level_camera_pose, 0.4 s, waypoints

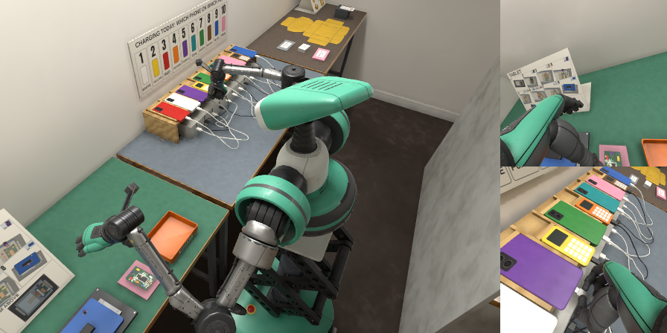R -139 900 1309, -36 91 -21, 37 35 86, 2, tips 18 34 106, 19 57 107, 6 45 62, -11 43 55, -22 42 50. L -346 812 465, 1 98 18, 100 0 -3, 96, tips 15 12 123, 21 -106 124, 4 -106 125, -13 -107 122, -28 -104 102. Base. Camera 1014, 5 72 70, 100 -6 0
R465725577464591479537535586002t500500500i500500500m500500500r500500500l500500500 L414703366501598518600500497096t500500500i500500500m500500500r500500500l500500500 B500500500

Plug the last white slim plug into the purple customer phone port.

R464724577464591479537535586000t501508495i501495497r501500501l500500501
